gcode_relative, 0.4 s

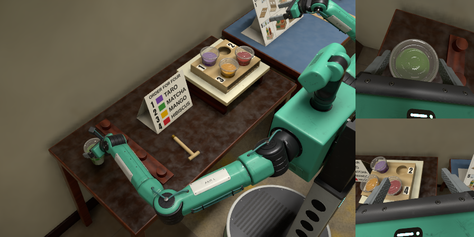R 528 -424 416, 82 22 -53, 26 -97 0, 110. L 735 573 116, 70 8 -71, 11 -99 0, 100. Base. Camera -230 1053 1526, 44 -46 -77, -72 -69 0

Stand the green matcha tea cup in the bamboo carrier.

T1 G91 G1 X-0.3 Y-0.1 Z0.1
T2 G91 G1 X-3.3 Y-57.9 Z71.0 A0.0 B0.0 C-4.2 S92.0
